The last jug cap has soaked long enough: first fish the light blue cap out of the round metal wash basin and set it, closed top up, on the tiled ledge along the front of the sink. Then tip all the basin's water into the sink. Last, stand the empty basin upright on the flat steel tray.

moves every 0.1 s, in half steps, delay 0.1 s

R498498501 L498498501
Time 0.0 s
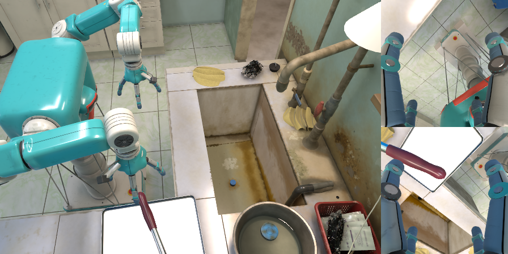C553 R464681344500600500489500599126t500427623i572500623m500572623r428500623e394634326 L453696439499600500511500401126t500573623i573500623m500427623r427500623e440650510

R498492501e497488505 L498492501
R498476501e494466516 L498476501e504490499
R498460499e492446523 L498460499e504480499
R498450501e492438523 L498452499e503472497
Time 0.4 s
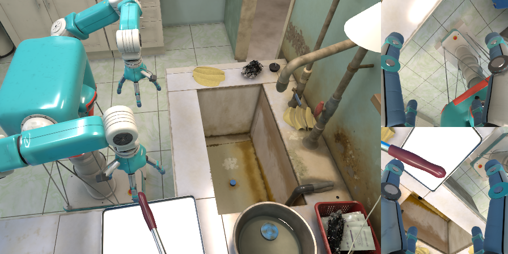C553 R464677344500600500489500599126t500427623i572500623m500572623r428500623e393628329 L453691439499600500511500401126t500573623i573500623m500427623r427500623e440647509

R498448501e494438523 L498450501e501466498
R498456501e495444518 L498456501e502468499
R500468500e498452515 L500468500e504476499
Re499470513 L500484500e504492499
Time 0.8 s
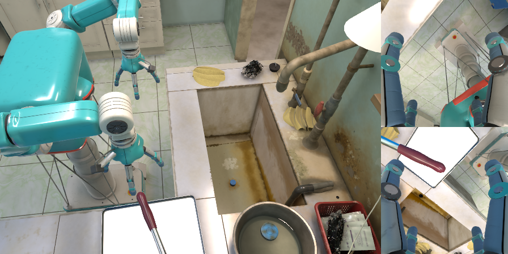C553 R464668344500600500489500599126t500427623i572500623m500572623r428500623e392615333 L453682439499600500511500401126t500573623i573500623m500427623r427500623e440641509

hold
hold
hold
hold
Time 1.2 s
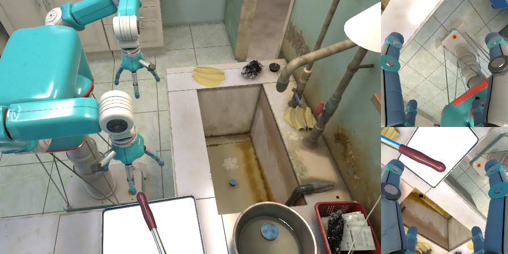C553 R464668344499600500489500599126t500427623i572500623m500572623r428500623e392614334 L453682439499600500511500401126t500573623i573500623m500427623r427500623e441641509

hold
R498496499
R497494497501502498500
R496492495
R496488493503504495500
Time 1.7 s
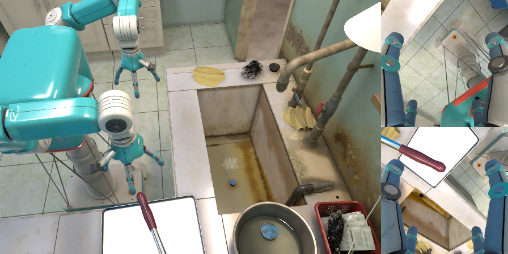C553 R464667343501600500490500599126t500427623i572500623m500572623r428500623e391614334 L453682439499600500511500401126t500573623i573500623m500427623r427500623e441641509

R495486489502506493500
R494482487504508493500
R493480483506510492500
R493480481507510490500
